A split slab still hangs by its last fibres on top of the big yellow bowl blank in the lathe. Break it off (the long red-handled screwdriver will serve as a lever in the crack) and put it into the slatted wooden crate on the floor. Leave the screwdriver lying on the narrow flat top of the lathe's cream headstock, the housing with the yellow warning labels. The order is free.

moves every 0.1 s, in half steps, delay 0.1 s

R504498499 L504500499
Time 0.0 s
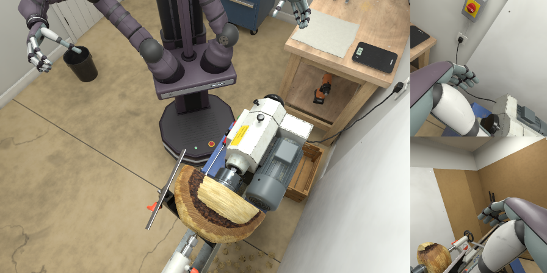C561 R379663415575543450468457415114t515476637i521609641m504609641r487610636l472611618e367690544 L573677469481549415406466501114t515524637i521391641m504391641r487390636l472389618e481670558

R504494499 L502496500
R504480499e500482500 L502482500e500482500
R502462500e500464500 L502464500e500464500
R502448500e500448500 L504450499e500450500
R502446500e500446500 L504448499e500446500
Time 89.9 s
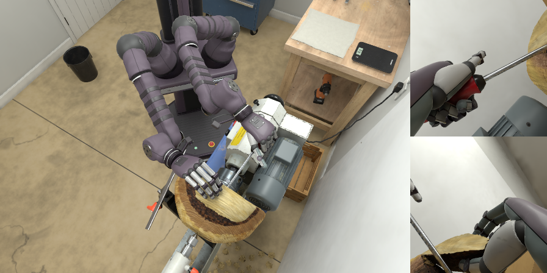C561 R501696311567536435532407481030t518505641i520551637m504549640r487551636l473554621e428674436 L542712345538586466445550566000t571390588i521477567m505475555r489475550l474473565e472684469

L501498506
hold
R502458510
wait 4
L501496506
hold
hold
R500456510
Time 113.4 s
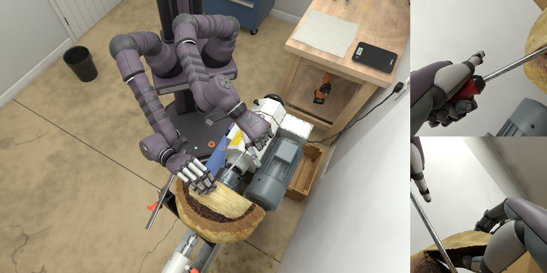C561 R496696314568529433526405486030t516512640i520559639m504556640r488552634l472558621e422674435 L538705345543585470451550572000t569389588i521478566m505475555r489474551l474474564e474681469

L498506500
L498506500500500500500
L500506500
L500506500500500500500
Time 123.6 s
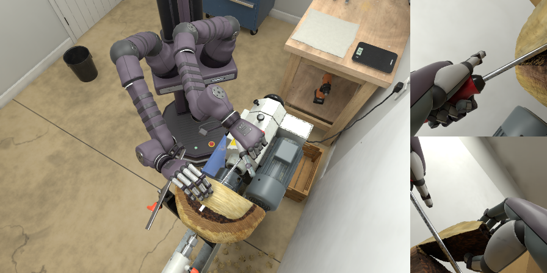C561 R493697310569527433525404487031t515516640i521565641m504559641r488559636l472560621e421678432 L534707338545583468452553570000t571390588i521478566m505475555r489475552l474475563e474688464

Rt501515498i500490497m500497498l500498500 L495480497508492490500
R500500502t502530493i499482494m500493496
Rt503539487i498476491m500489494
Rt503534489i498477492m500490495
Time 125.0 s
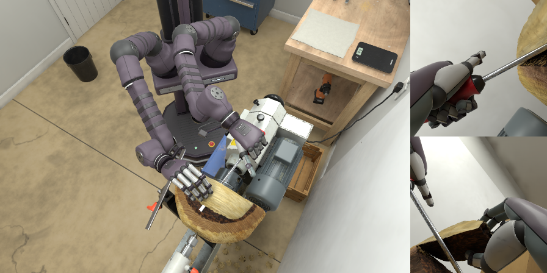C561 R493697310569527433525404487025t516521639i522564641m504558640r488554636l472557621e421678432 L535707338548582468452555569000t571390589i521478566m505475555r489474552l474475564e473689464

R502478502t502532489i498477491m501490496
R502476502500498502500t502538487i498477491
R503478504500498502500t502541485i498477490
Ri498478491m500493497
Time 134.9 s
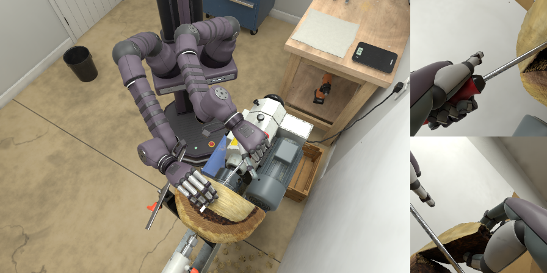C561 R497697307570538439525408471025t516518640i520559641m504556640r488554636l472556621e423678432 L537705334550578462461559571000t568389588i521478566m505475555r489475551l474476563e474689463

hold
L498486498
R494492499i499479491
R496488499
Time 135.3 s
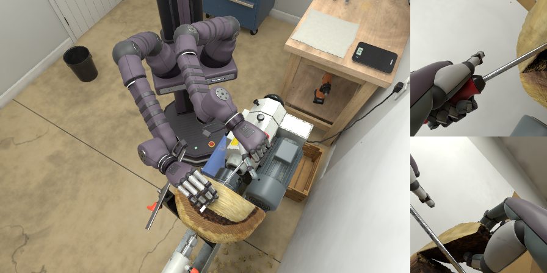C561 R497697307570538439525407471025t516518640i520560641m504557640r488554636l472556621e423678432 L537705334549579463460558572000t568389588i521478566m505475555r489475551l474476563e475688463

R493486497
hold
R493486497
hold
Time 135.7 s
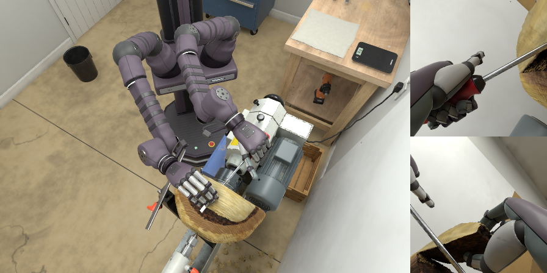C561 R497697307570538440525408471025t517518640i520559641m504556640r488554636l472556621e424679432 L537705334549580464460557572000t568389588i521478566m505475555r489475551l474476563e475688463

hold
L496468491522502488500
R493484497 L494450481531506480500e576476471
L493432473538510474500e598476461
L488420468541510470500e614492449
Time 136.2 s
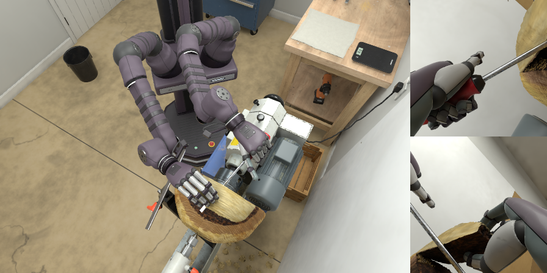C561 R497696306570538440525408471025t516518639i520560641m504557640r488554636l472556621e424679431 L538704333551580467464555575000t567388588i521478566m505475555r489475552l474477564e480685462

R492484502 L483408463544512465500e632522426
R495498505500500500500t503540486i500477489m500489494 L503526507509496504500
hold
L503522507
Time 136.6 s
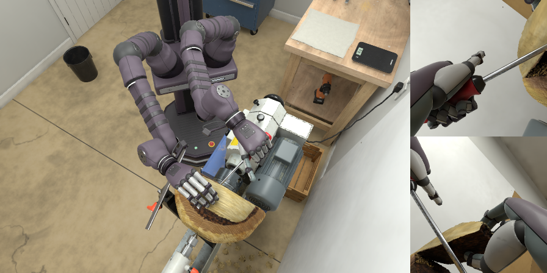C561 R497696306570538440525408471025t517519639i521561641m504557640r488554636l472556621e424679431 L537701332550579465466555576000t570389588i521478566m505475555r489474552l474476563e480684462

hold
R498496502
L505500505
R498492502
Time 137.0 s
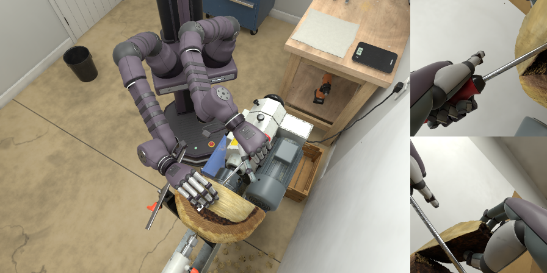C561 R497697306570538440525408470024t518520639i521561641m503557640r488554636l472556621e424679431 L537703333549580467463554576000t569389588i521478566m505475555r489474552l474476563e481684462

R498490502
R498486502 L505500505
R499486504
R499486504
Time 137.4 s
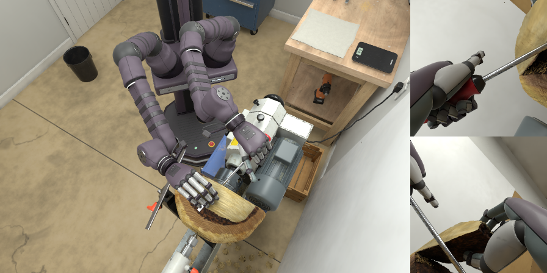C561 R497696306570539440525408470024t518519639i522561641m504557640r488554636l472556621e424679431 L537703332549580467463554576000t569389588i521478566m505475555r489474552l474476563e481684462

hold
Rt500540486m501490495
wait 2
R498486502
R498482502500498502500
R500482500503498506500
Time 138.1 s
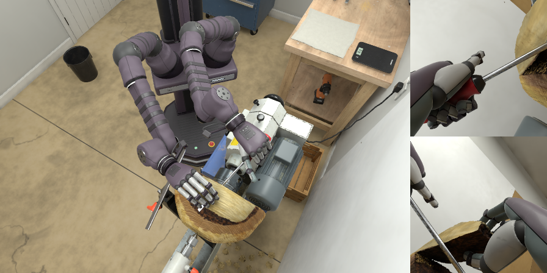C561 R497696306570539440526408470025t518519639i522560641m504557640r488554636l472556621e424679432 L537703332549581467463554576000t569389588i521478566m505475555r489474552l474476563e481684462

R500480500503498507500
R498482502503498506500
R498482502501498504500
hold
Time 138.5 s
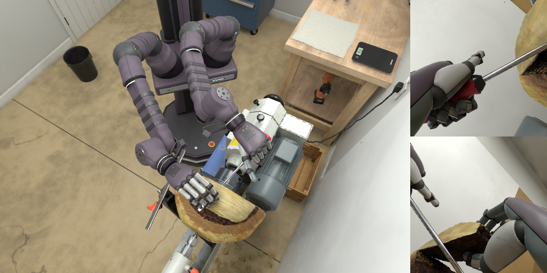C561 R497696306569544443530410467024t518518640i521560640m504556639r488554636l472556621e424679432 L537703332549580467463554576000t569389588i521478566m505475555r489474552l474476563e481684462

hold
Ri498478491m501492497
hold
L505500505505498493500
R498484502 L504492501508500490500
R498482502 L504482497512500488500
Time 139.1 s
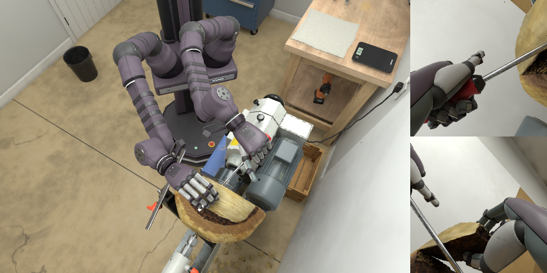C561 R497696306569544443530410467024t518518640i522559640m505556639r488554636l472556621e424679431 L537702332550580468464553576000t569389588i521478566m505475555r489474552l474476563e481684462

L503476493511498486500
R498482502 L502470491513496481500
R498480502 L497460486518498478500
L492450481526500475500
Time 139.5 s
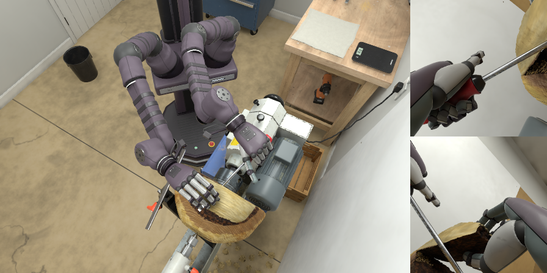C561 R497696305569545443530411467025t518519640i522560641m505556640r488554636l472556621e424680431 L538701331553579468466554577000t569389587i521479565m505475555r489475553l474477564e482686460

R497480505 L487440474531502472500e594526437
R495480505 L484436469535506469500e615552419
R497498507500500500500 L501502504506498499500
hold
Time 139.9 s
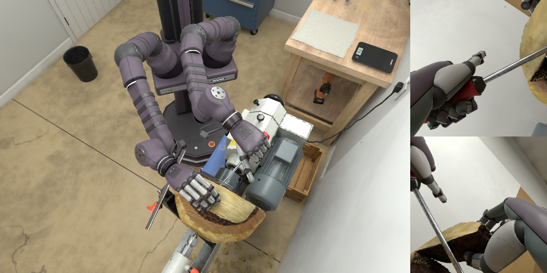C561 R498695304569545443531411467024t517519640i522560641m505557640r488554636l472556621e424680431 L536696331557575466470557576000t571390588i521480566m505476555r489475552l474476563e481686461

hold
R494496501i497476489m500490495
L498496498510494500500
R492496502498500498500 L494494501507494497500
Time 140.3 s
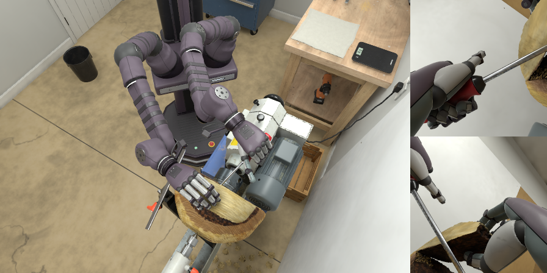C561 R498696305569545443531411467024t517519640i520560641m505557640r488554636l472556621e425680431 L537698331554577466469556577000t571390588i521479565m505475555r489475552l474476563e482685461

R487496505495500495500 L489492504505494493500
R481498510492500491500 L481488508502494489500
R476500515489500486500 L472484514499494484500
R469500518488500482500 L463480517496494478500
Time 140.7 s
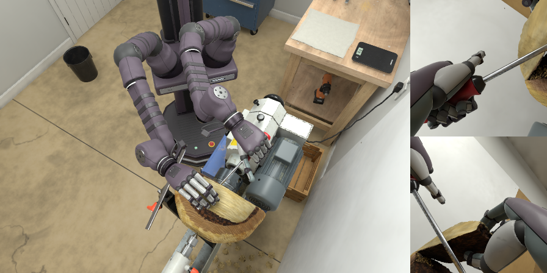C561 R497696306571540441527408470024t517520640i520561641m505557640r488554636l472556621e423680431 L536698332556575465470558576000t570390588i521479565m505475555r489475552l474476563e478686462

R463502521488500480500 L457480520493494475500
R461502522488500480500 L456480523493494475500
R463504521488500482500 L457482520493494475500
R467504519489500484500 L461484520493494477500
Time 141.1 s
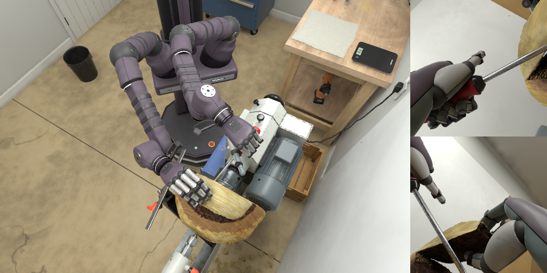C561 R491696309575527439516404477024t516520639i519561641m505557640r488554636l472556621e420679431 L530695335564565460477566571000t570390588i521479565m505475555r489475552l474476563e468692466

R470504516491500485500 L465488517494494479500
R478504512492500489500 L472490512497494484500
hold
R491500504497500496500 L490492502
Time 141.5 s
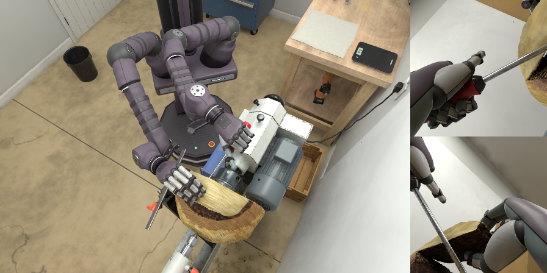C561 R488697311576520438510402481024t517520639i519561641m505557640r488554636l472556621e418680431 L527694338569559458482571568000t570390588i521479565m505475555r489475552l474476563e462699468

hold
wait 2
R494494499
R493490497
R491488498
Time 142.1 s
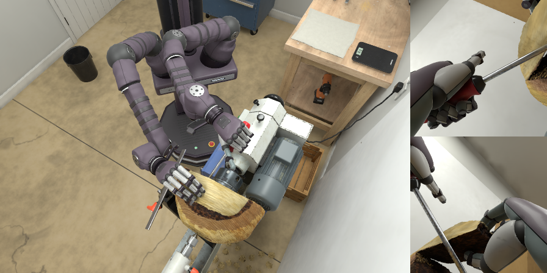C561 R488697311576519439510402481024t517520639i519561641m505557640r488554636l472556621e418681431 L527694338569558458482571568000t570390588i521479565m505475555r489475552l474476563e462699468

R491486498
hold
R491488498
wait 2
R491486498 L492490500505494493500
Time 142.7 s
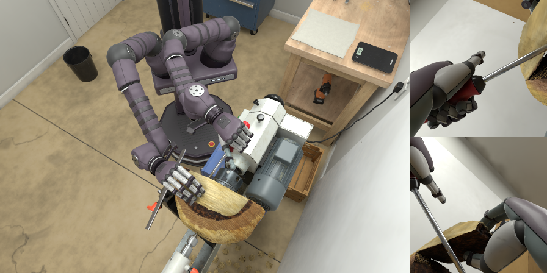C561 R488696311577520439510402481024t517519640i519560641m505557640r488554636l472556621e418681431 L527694338569558458482571568000t570390588i521479565m505475555r489475552l474476563e462698468

L491486498
L491484496506494491500
L489480494508492488500
L481462483521492480500
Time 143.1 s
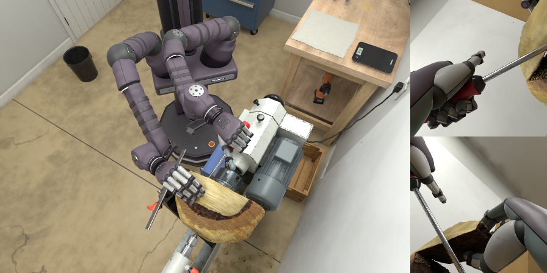C561 R488696310576520439510402481024t517519640i519560641m505557640r488554636l472556621e418681431 L527693337571558459483570569000t570389588i521479565m505475555r489475552l474476563e462698468

L472440469535494469500e578452463
R492486500 L459418457545494461500e613444444
L454406460547492458500e628456433
R494498503500500500500 L494496501502500500500
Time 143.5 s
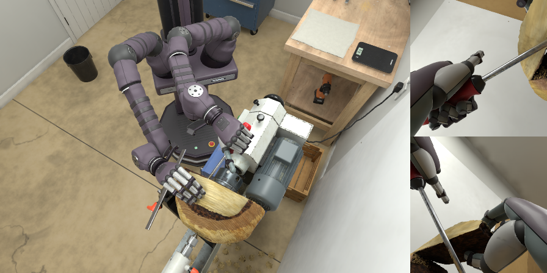C561 R489696309576520439510402481024t517520639i519561641m504558641r488554636l472556621e418681431 L526689336574555462488568573000t569389587i521480565m505476555r489476553l474477564e465695467

R493498503 L498504498505500503500
hold
R488496500
L491494496
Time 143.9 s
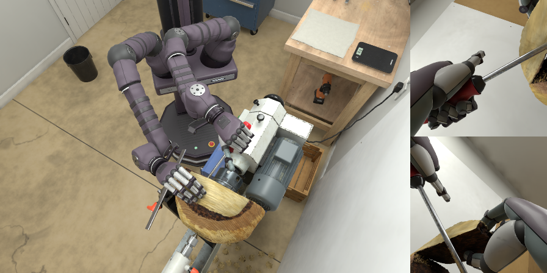C561 R489696310576521439511403480024t517520639i519561641m505557640r488554636l472556621e418681431 L527691336571556457489569571000t570389588i521479565m505476555r489475552l474476563e464696468

Rm500489494 L491494498
R492496500t500538487 L494502501504494501500
R494496501500500500500 L499512506500496508500
R498496502500498502500 L502522512494498513500
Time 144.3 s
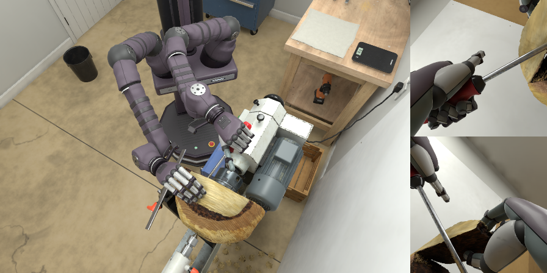C561 R489696310576521439511403480024t517520639i519560641m504557640r488554636l472556621e418681431 L527692336569558456487569571000t570389588i521479565m505475555r489475552l474476563e463696468

R500496502 L507526517491498518500
R500496500498498502500 L521526533487498517500
L537516552487498515500
L553504573490496510500
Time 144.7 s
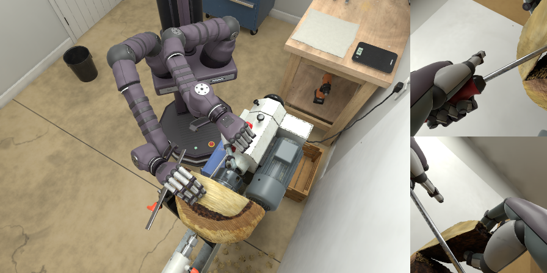C561 R489697310577522440512403481024t517520639i519560641m504556639r488554636l472556621e418681431 L529697340563561452480572566000t571390588i521478566m505475555r489474552l474476562e459698471

L564490589493494505500
L571474602496494501500
L571460606501492496500
L568448597508492486500
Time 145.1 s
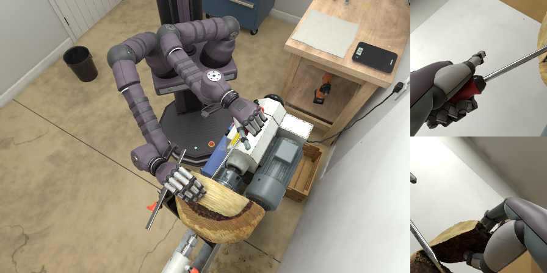C561 R489697310577522440513403481024t517520639i519560641m504556639r488554636l472556621e418681430 L541694356564560452477574563000t571390588i521478566m505475555r489474551l474476561e454697478

R500496500t499539487i500476489m501490496 L562442578516490477500
L552444549521488470500
L543446522524488467500l500498496
L536452505526488464500
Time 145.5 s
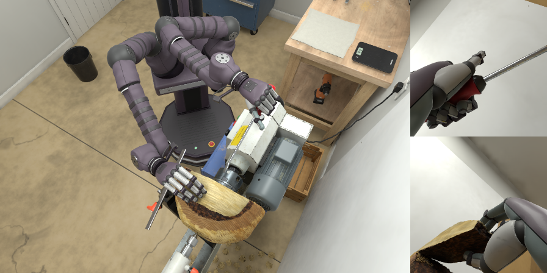C561 R489697310577522440512403480024t517520640i521560641m505556640r488554636l472556621e418681430 L551684366576553463485570570000t571390588i521478566m505475555r489474551l474476561e455692481

L535452499525488463500
L532452498525490463500
L535454499525490463500
L533456500525490463500
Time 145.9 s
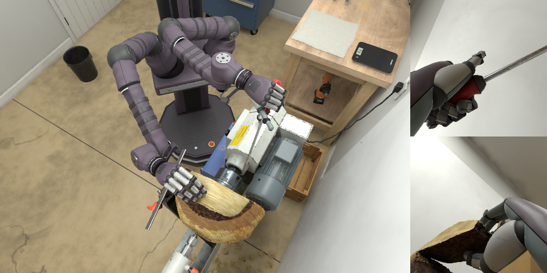C561 R489697310577522440512403480024t517520640i521560641m505556640r488554636l472556621e418681431 L557676366589539476495560580000t571390588i521478566m505475555r489474551l474476561e458692476

L535456499525490463500
L533458500525490463500
L531458500528490464500
L527462501528490464500
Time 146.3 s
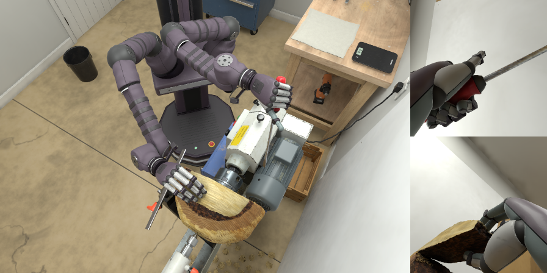C561 R489697310577522440512403480024t517520640i521560641m505556640r488554636l472556621e418681431 L563668366597521487502547588000t571390588i521478566m505475555r489474551l474476561e461694472

L520466500530490466500
L515472501532488467500
L511476502533488469500
L505480503533488471500
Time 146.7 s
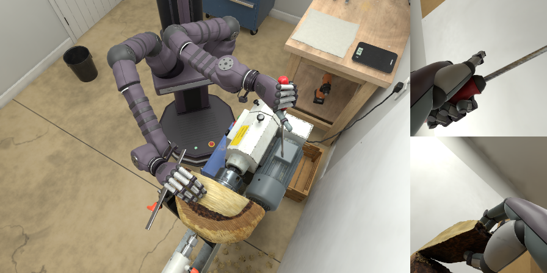C561 R489697310577522440512403480024t517520640i521560641m505556640r488554636l472556621e418681431 L566662366600502496503528596000t571390588i521478566m505475555r489474551l474476561e464693469

L498486502535488473500e515472505
L497488505536488475500e516466509
L495488505536488475500e516466511
L494488503536488475500e516472507
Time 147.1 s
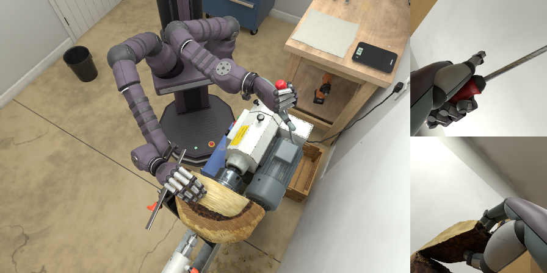C561 R489697310577522440512403480024t517520640i521560641m505556640r488554636l472556621e418681431 L565659367599486502499507600000t571390588i521478566m505475555r489474551l474476561e466689471

L494488503538486474500
L497488505538486474500
L497490505538486474500
L494494503538488474500
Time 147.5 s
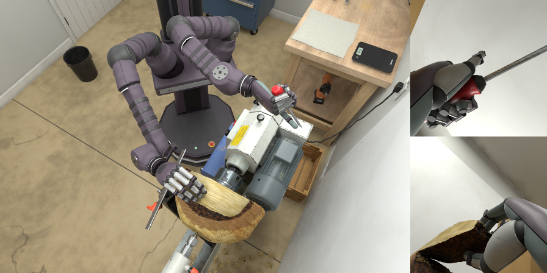C561 R489697310577522440512403480024t517520640i521560641m505556640r488554636l472556621e418681431 L564656367595469505490485598000t571390588i521478566m505475555r489474551l474476561e468685472

Ri498476488m500491496 L494496501536488477500
L494498503526492485500
L498498502513496491500
L501498504
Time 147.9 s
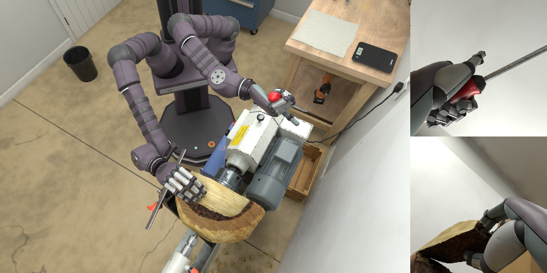C561 R489697310577522440512403480024t517520640i520560641m505556640r488554636l472556621e418681431 L563655367591458503482470594000t571390588i521478566m505475555r489474551l474476561e469683472

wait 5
L503498504
hold
hold
L498502502515496493500
L492506502530492484500
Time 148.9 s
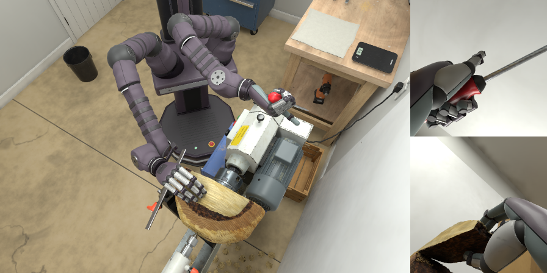C561 R489697310577522440513403480024t517520640i520560641m505556640r488554636l472556621e418681431 L563655367590457503482470594000t571390588i521478566m505475555r489474551l474476561e469683472

L487510498539490478500
L487512498541490478500
L487512496541490480500
L487512496541490480500
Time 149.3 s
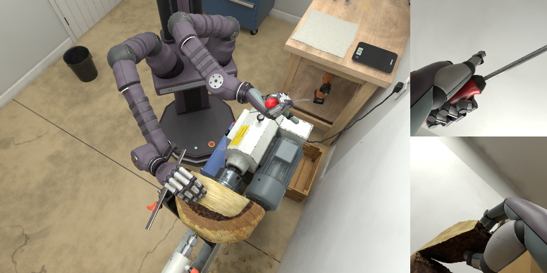C561 R489697310577522440513403480024t517520640i520560641m505556640r488554636l472556621e418681431 L560657366584446498472453584000t571390588i521478566m505475555r489474551l474476561e470681473

L487512496541492480500
L487512496541492478500
L487512496541490478500
L487512496541490478500
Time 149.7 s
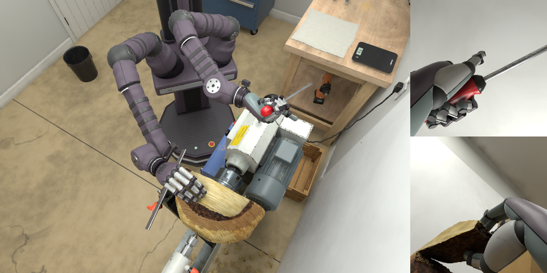C561 R489697310577522440513403480024t517520640i520560641m505556640r488554636l472556621e418681431 L557659364577437487461438568000t571390588i521478566m505475555r489474551l474476561e471680474

L487512496543490480500
L487512498543490480500
L485512499543490480500
L485514499541492478500
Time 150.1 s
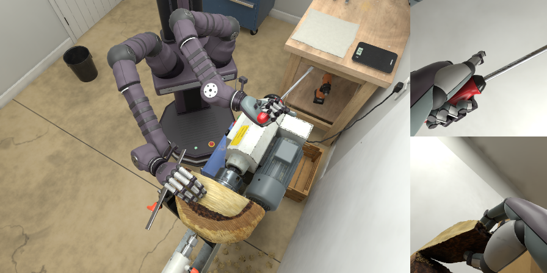C561 R489697310577522440513403480024t517520640i520560641m505556640r488554636l472556621e418681431 L554661362569432475448429548000t571390588i521478566m505475555r489474551l474476561e471679474

L485518497541494478500
L485522497541494478500
L485528497543496478500
L485532497543496478500
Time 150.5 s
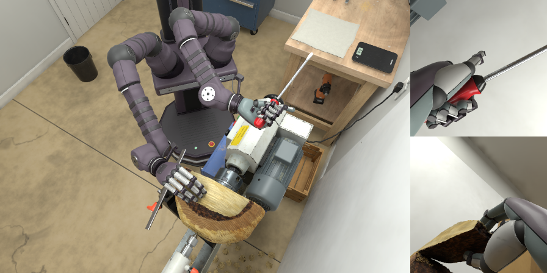C561 R489697310577522440513403480024t517520640i520560641m505556640r488554636l472556621e418681431 L551665360561431461437428528000t571390588i521478566m505475555r489474551l474476561e471679475

L485536497543498478500
L485538499543498478500
L485538499543500478500
L485538497543500478500
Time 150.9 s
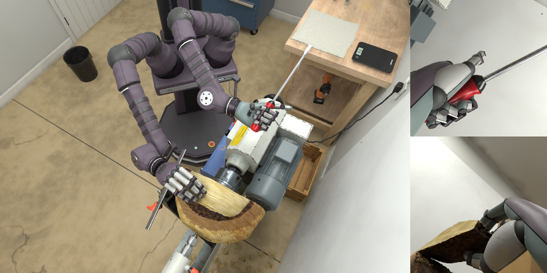C561 R489697310577522440513403480024t517520640i520560641m505556640r488554636l472556621e418681431 L548672358552436444427433509000t571390588i521478566m505475555r489474551l474476561e468679477

L485538497543500478500
L485538495543500478500
L485538495543500478500
L485538497543500478500
